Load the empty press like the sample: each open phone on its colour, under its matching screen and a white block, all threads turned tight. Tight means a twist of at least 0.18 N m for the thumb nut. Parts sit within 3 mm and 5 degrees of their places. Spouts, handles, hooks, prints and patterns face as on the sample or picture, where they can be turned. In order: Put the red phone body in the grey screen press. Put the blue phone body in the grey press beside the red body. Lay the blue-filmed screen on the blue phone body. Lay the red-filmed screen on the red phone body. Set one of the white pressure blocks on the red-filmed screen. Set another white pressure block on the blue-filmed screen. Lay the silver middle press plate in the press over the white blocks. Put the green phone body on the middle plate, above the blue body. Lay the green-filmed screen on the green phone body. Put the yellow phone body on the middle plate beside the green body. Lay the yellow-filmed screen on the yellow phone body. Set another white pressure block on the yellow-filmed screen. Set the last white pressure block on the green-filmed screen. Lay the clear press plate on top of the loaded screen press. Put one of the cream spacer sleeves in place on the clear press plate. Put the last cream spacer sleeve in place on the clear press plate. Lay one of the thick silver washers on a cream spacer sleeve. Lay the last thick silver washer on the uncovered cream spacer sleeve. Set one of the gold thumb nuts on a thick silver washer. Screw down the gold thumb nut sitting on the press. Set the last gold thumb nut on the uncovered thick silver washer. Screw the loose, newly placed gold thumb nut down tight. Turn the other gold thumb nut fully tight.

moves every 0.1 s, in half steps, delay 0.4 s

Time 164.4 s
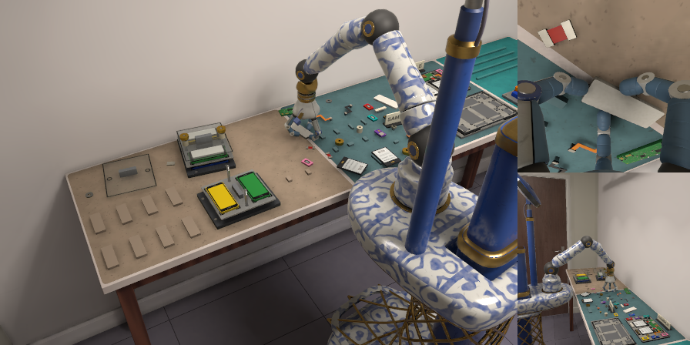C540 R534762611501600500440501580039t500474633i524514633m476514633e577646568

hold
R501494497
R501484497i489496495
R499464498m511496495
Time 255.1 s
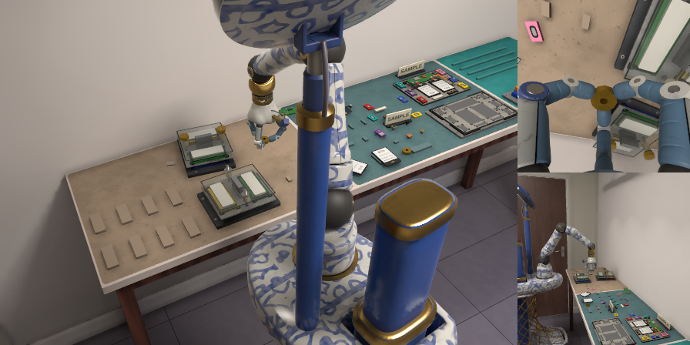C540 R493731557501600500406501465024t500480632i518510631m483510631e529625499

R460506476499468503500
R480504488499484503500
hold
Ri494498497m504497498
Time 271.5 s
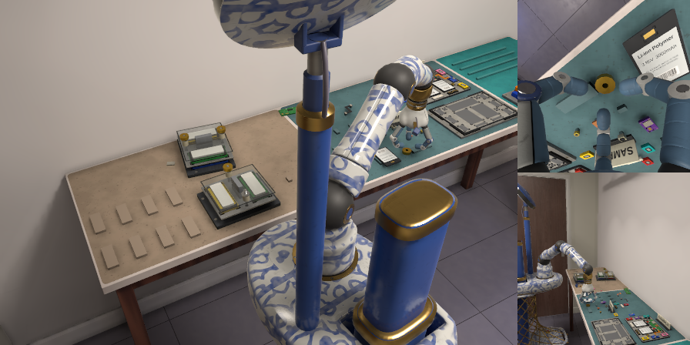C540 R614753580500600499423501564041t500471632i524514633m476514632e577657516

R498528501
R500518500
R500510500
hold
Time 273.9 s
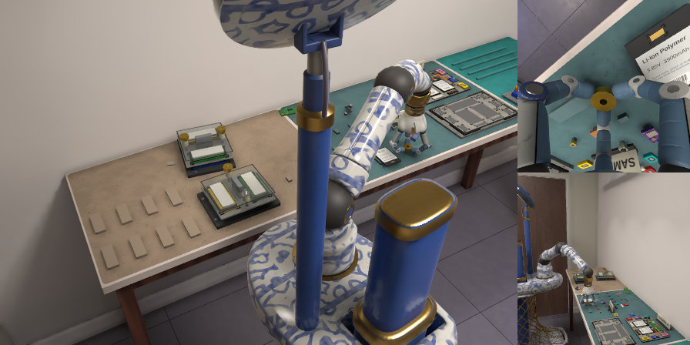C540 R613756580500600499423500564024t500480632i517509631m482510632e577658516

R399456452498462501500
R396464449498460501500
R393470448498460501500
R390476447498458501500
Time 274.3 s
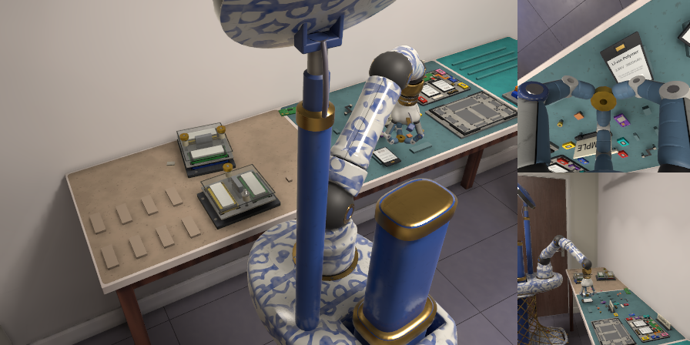C540 R600743574500600500413500549024t500480631i517510632m483510632e568640507

R389480446498458501500
R389482446498458501500
R389486446498456501500
R388490447498456501500
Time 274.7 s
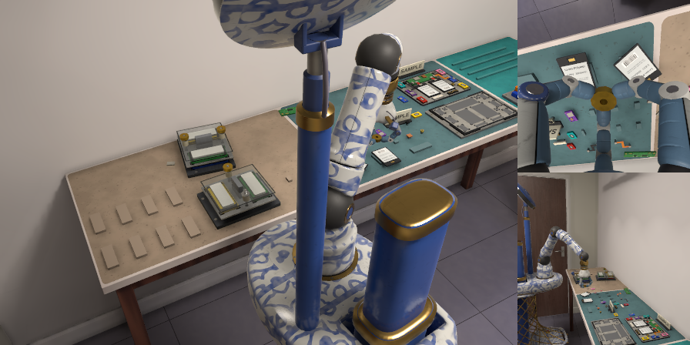C540 R577735563500600501402500521024t500480631i517510632m482510632e557627496

R388490447498458501500
R387492445496458502500
R388494447497458504500
R389496448499458503500
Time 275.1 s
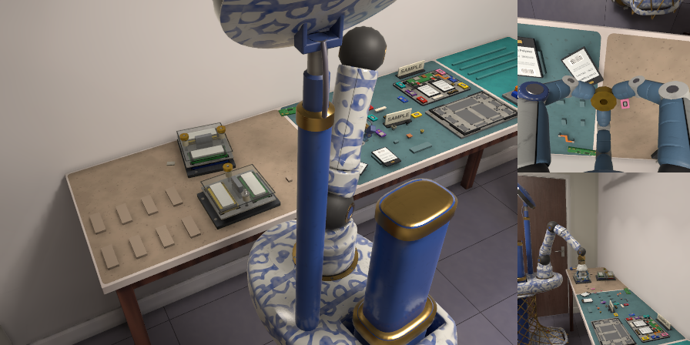C540 R553732551501600501401501488024t500480631i517510632m482510632e546619485

R390498447498458501500
R389500446498456501500
R387500445499456503500
R387502445499458503500
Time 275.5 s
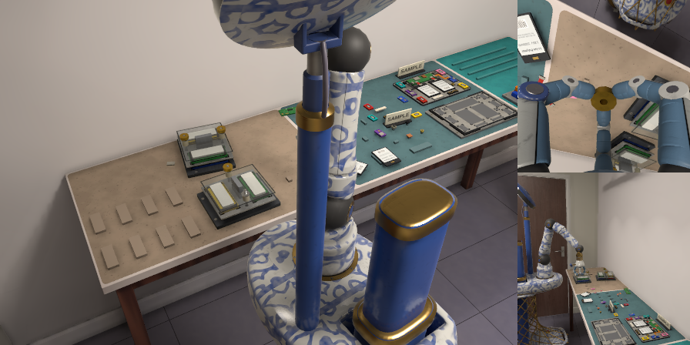C540 R529731539501600500409501458024t500480631i517510632m482510632e536615476

R391504449498460501500
R400504453498464501500
R421504463499472503500e495504521
R448506475497480504500e501504522
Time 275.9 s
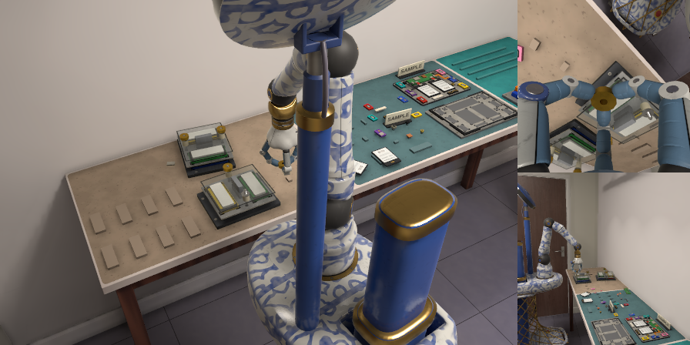C540 R505731527501600500428501431024t500480631i517510632m482510632e530614471

R471504488497488504500
R486502496
hold
hold
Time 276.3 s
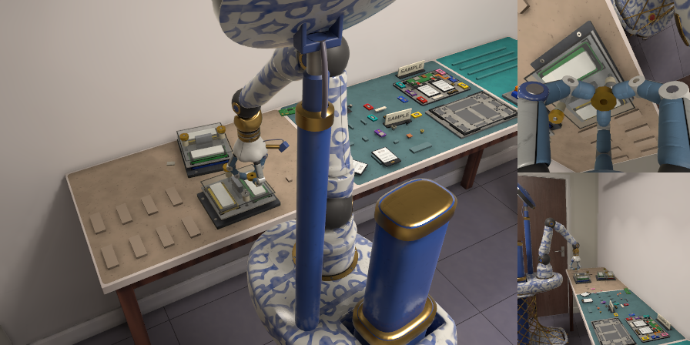C540 R486732517501600500447501415024t500480631i517510632m482510632e528615475

R500510500
R500522500
R501526502
R501526502
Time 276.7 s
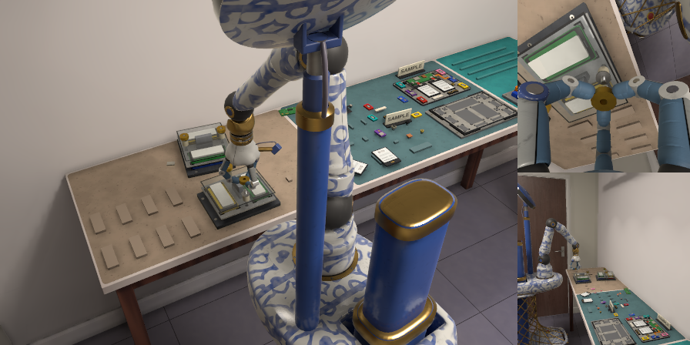C540 R484732516500600500450500414024t500480631i517510632m482510632e528615476

R502524499
R500520500
R500516500
R500512500i494497496
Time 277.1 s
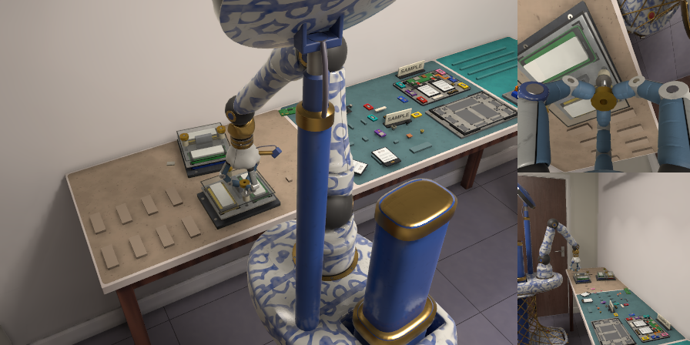C540 R484737516500600499450500414024t500480631i517510632m482510632e528617481

R499506498
R500502500
hold
hold
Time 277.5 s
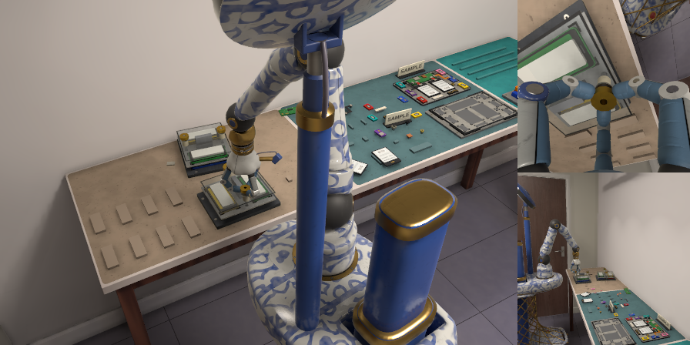C540 R484741516500600499450500414024t500480631i517510632m482510632e528618485

R500500500499538498500
R500500500499576498500
R500500500500588500500
R500500500500586500500
R500500500500588500500
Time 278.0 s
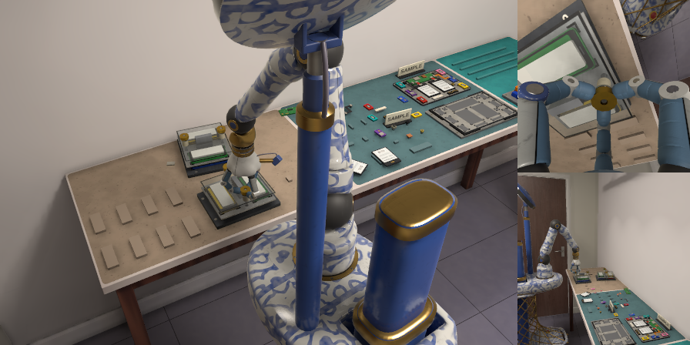C540 R484742516500600500446500416024t500481631i517510632m483510632e527618485

R500500500500586500500
R500500500500564500500t500502500i493498496
R498500501500542500500
R501500502500522500500
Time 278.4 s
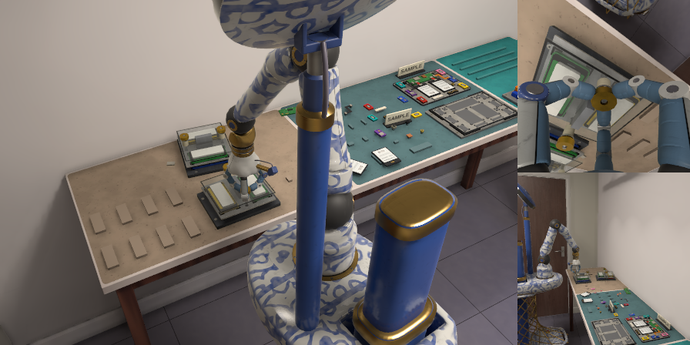C540 R484742516501600500406500467024t500480631i518509632m483510632e524617482

R501500502
hold
hold
Rt500501499i496499498m503498498
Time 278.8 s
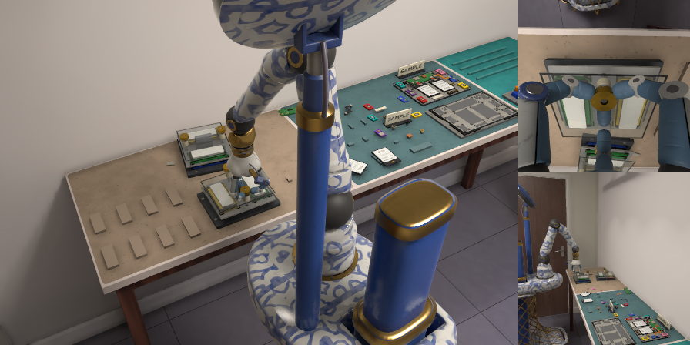C540 R484742516501600500400501510024t500480631i518509632m483510632e523617481

R501498502t500499500i499500500m501500500
Ri501500500m499500500
R500498500500498500500t500498500i501501500m498501500
R500496500500486500500t500498500i502501499
R500492500500470500500t500497500i502502499m497501499
R500490500500448500500t500492501i507504500m493504500
R500490500500430500500t500488505i511507506m488507506
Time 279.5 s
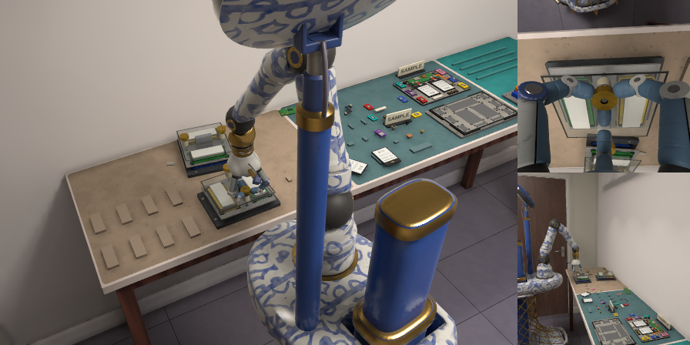C540 R484742516501600500401501511026t500479632i519510632m482511632e523617481

R500488500500416500500t500486510i515509513m484509513
R500488500500410500500t500481514i513508512m487508512
R500492500500414500500t500484510i513508509m486508509
R500496500500420500500t500489505e514502509
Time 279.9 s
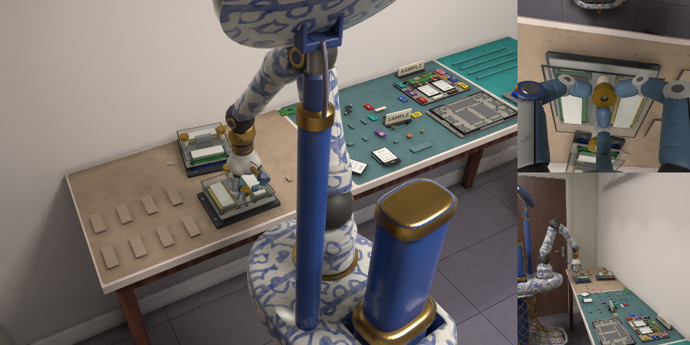C540 R484740516501600500402501480037t500473632i523513632m478513632e525617480

R500498500500440500500
R500498500500460500500
R496500493500480500500i501501500
R492500486
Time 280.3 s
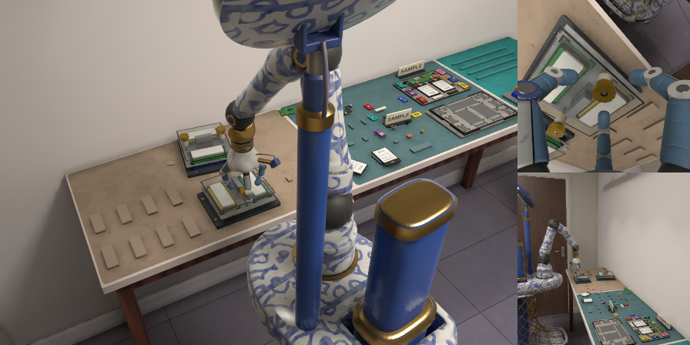C540 R484738516500600500434500425077t500453646i540523646m460523646e527617480

R491500482
R490500481
R492500484
R494500489
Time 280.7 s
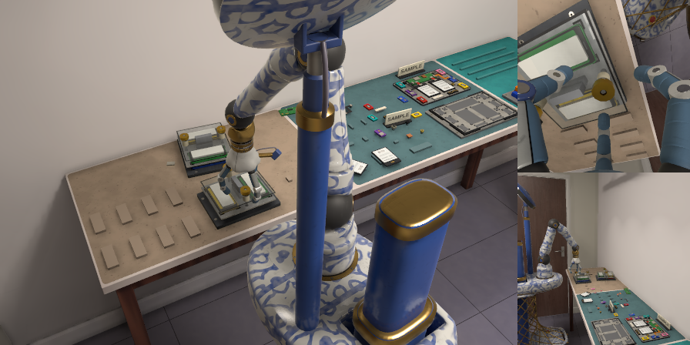C540 R483738515500600500456500410083t500450646i543525647m457525647e527617480

R497500495
hold
hold
R502500490
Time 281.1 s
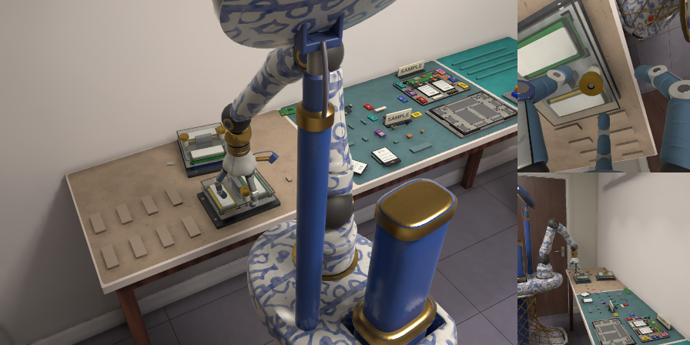C540 R481738512501600500456500410084t500450646i543525646m457525647e527616479

R504500482
R507498476
R511500474
R506500472
